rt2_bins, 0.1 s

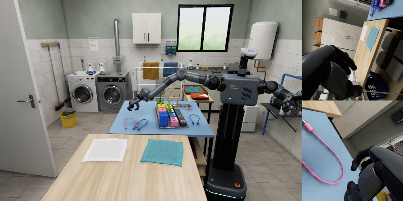R 277 -912 88, -16 -18 -97, 54 -84 7, 14, tips 18 25 108, 26 67 109, 6 44 75, -13 40 66. L 535 202 320, 63 -20 -75, -1 97 -26, 36, tips 17 -20 124, 26 -73 124, 6 -73 124, -15 -73 121. Base. Camera 1685 -325 736, -90 -26 -34, -28 96 0

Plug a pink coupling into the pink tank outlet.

0 127 125 126 128 128 128 219 128 128 128 128 128 128 128 128 128 128 128 128 128 128 128 128 128 128 158 128 128 128 128 128 128 128 128 128 128 128 128 128 128 128
